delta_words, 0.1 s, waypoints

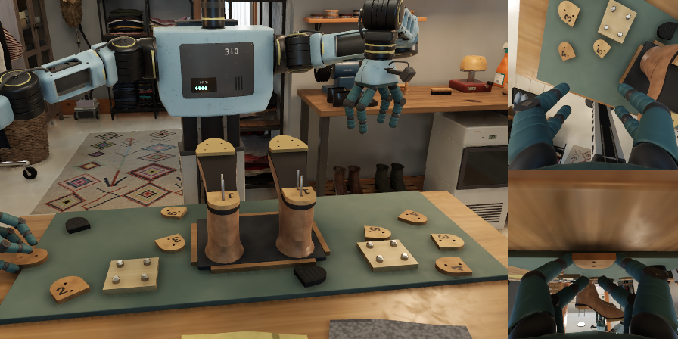R -452 469 742, 71 69 11, -15 1 99, 51, tips 18 -32 131, 19 35 131, -19 14 128, -19 -14 127. L 251 258 911, 0 100 0, -87 0 -49, 66, tips 19 41 131, 19 -41 131, -19 -41 131, -19 41 131. Base. Camera 1383, 0 37 93, 100 0 0

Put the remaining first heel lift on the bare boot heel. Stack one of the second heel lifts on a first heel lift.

R right 4 up 10 tipnear 1 tipleft 10 close 15t500513497i500479496m500499500r500500500 L right 1 down 1 tipaway 0 open 1t500499500i500500500m500500500r500500500 B500501500
